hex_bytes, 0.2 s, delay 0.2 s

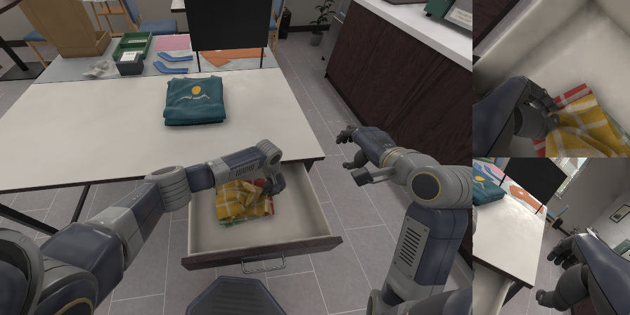R 290 410 336, -3 91 40, -7 -40 91, 52, tips 15 13 124, 21 80 126, 4 80 125, -13 81 122, -27 83 109. L 117 701 368, -40 91 -6, -90 -41 -13, 0, tips 16 -44 123, 21 -58 125, 4 -56 124, -12 -52 122, -27 -54 109. Base. Head 5 52. Camera 1431, 0 79 61, 100 0 0

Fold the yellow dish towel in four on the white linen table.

80080080080080080075E800800800800800800800800800800800800800800800800800800800800800FFF800800800800800800800800800800800800800800800800800800800800
